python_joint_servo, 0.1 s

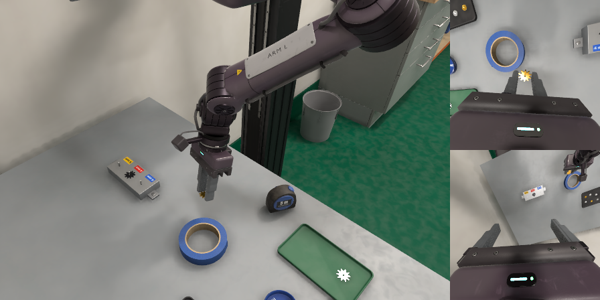R joints 152 -11 -138 84 -28 66 -164, 479 60 501, 0 0 -100, 0 100 0, 110. L joints 66 76 -113 118 -38 -40 -65, 352 336 87, 27 14 -95, -2 -99 -15, 28. Torso joints 873. Camera 608 806 715, -40 -61 -68, -83 55 0
right.servo_j([2.661, -0.183, -2.404, 1.470, -0.490, 1.149, -2.859])
right.gripper.move(0.110)
left.servo_j([1.155, 1.318, -1.970, 2.057, -0.670, -0.705, -1.127])
left.gripper.move(0.028)
torso.move(0.873)

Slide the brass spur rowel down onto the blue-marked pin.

right.servo_j([2.662, -0.182, -2.402, 1.472, -0.491, 1.148, -2.858])
left.servo_j([1.201, 1.124, -1.903, 1.963, -0.903, -0.598, -0.892])
left.gripper.move(0.000)
